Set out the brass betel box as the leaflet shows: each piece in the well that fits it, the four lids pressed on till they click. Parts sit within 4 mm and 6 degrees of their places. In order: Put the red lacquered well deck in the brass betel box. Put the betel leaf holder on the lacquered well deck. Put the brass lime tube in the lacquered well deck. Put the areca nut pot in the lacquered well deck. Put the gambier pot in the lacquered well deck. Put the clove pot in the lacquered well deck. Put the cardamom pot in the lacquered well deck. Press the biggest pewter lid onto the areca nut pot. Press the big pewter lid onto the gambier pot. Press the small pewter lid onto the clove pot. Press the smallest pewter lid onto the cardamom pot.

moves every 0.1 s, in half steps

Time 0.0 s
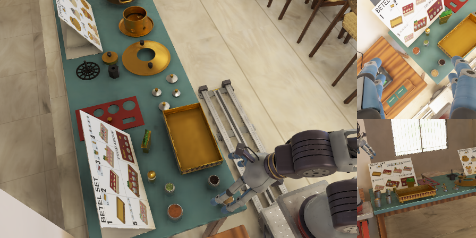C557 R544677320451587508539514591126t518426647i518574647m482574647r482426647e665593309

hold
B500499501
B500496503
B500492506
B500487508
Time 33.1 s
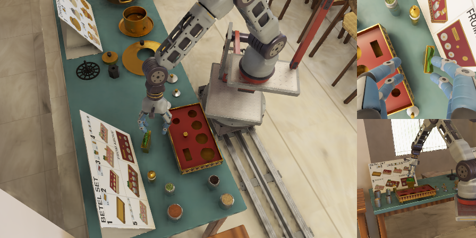C557 R486737394498595468400500507055t518464646i518535646m482536647r482465646e551624458

R449516484487518504500
R477522494492508503500
R494516499
hold
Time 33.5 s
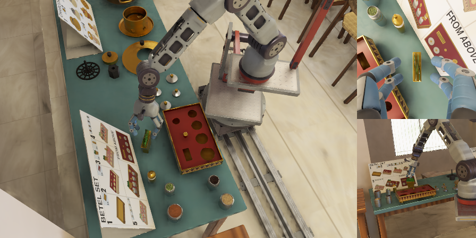C557 R478740392494593463401500516055t518464646i518535646m482536647r482464646e547628457

hold
hold
R500512500500502500500t500502500i500499500m500498500r500502500
R500526500t500505500i500495500m500495500r500505500
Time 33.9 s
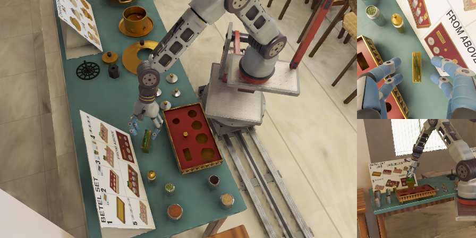C557 R478742392494593463401500516054t518465646i518535646m482535647r482465646e547628457

R500544502
R500554502t500505500i500495500m500495500r500505500
R498560502500502500500t500501500i500499500m500499500r500501500
R500556502t500505499i500492499m500492499r500508499
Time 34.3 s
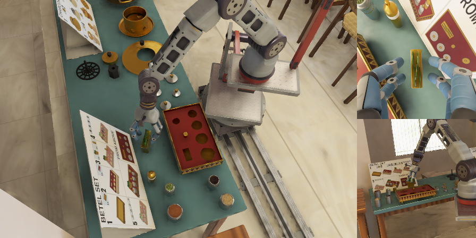C557 R478752392494593463401500517045t518470647i518531646m482531647r482470647e543632455

R500544500t500501500i500499500m500498500r500501500
R500532500t500503499i500496499m500495499r500504499
R500518500t500509498i500488497m500487497r500512497
Rt500500501i500500501m500501500r500499500
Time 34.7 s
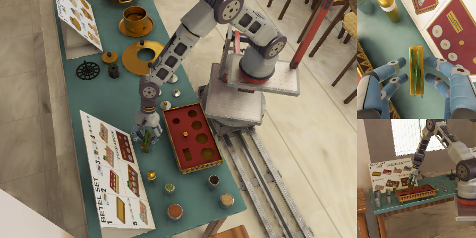C557 R478758392493593463401500517035t518474645i518525645m482524646r482475645e540635453

Rt500498501i500503501r500497501
Rt500498502i500503502m500502502r500497502
Rt500504500i500496500m500497501r500503501
Ri500495500
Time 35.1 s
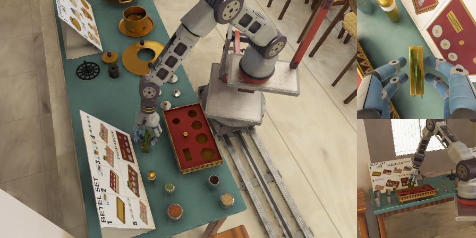C557 R478758392493593463401500517032t518476647i518524646m482523647r482476647e540635453

Rt500506500i500495500m500495500r500505500
Rt500505500i500496500m500494500r500505500
Rt500505500i500496500r500505500
Rt500505500i500495500m500494500r500505500
Rt500501500i500495500m500500499r500502500
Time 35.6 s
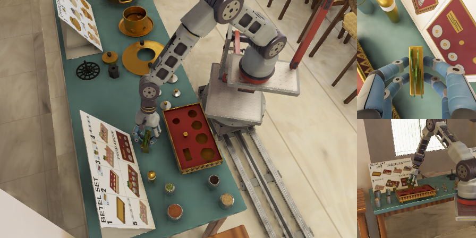C557 R478758392493593463401500517021t518481647i518519647m482518647r482481647e540635453

Rt500504498i500494498m500493497r500506498
Rt500511496i500486494m500483493r500516494
Rt500517492i500477489m500475489r500524489
Rt500518493m500475489r500525489
Ri500477490
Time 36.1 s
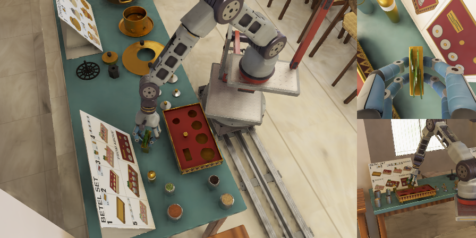C557 R478758392493593463401500517018t518483646i518517646m482517646r482483646e540635453

hold
Rt500516493
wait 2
R500488500
R500474500
R502450500
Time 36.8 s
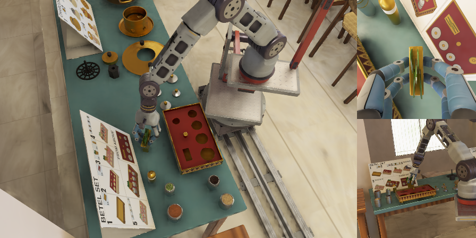C557 R478755392493593463401500517018t518483646i518517646m482517646r482483646e541634454

R508432499500498500500
R532422495500488500500
R559432490502478500500
R585456488502472500500
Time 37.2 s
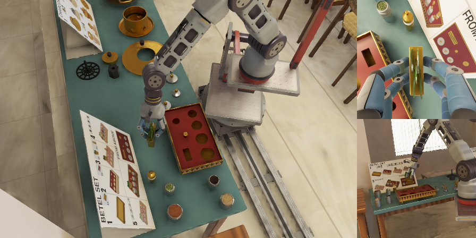C557 R485742391496593463400499510018t518483646i518517646m482517646r482483646e549626457

R599482486500466498500
R607496485500464498500
R605500483500464500500
R595500484500468500500
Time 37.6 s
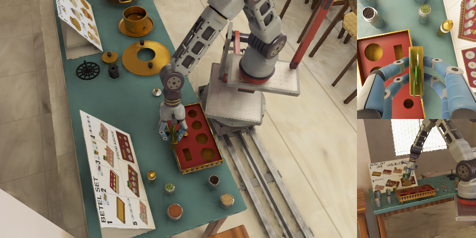C557 R508740388506593463402499482018t518483646i518517646m482517646r482483646e559621457

R581500487500472498500
R558498493500480498500
R536498496500488500500
R516500497500494500500
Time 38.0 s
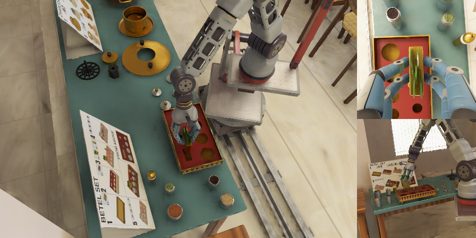C557 R519740386511593464405499470018t518483646i518517646m482517646r482483646e564618457

hold
hold
hold
R503500491
R505504481
